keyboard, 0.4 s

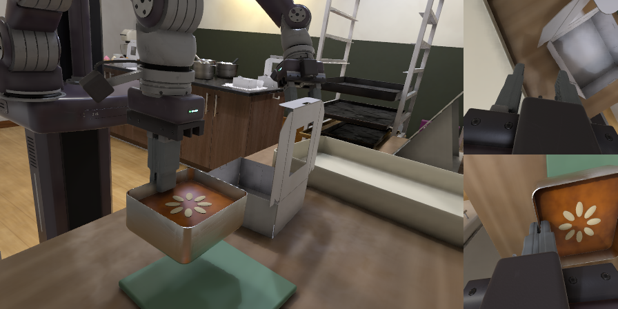R -78 187 399, -1 100 0, 81 1 -58, 3. L 174 136 672, 14 86 -48, -96 1 -27, 45. Base. Camera 312, 3 33 94, 100 -9 0

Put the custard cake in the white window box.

R> a7 r8 w4 q1 z2
